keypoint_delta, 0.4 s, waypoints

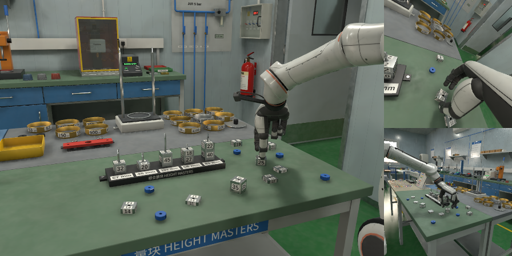R 242 386 1027, 0 100 0, 16 1 99, 50, tips 21 30 176, 34 102 178, 9 102 178, -14 57 94, -31 56 84. Base. Camera 1219, 0 29 96, 100 -1 0

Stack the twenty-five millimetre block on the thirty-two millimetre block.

R499517500499500496500500505t500500500i500499500m500500500r500500500l501500500
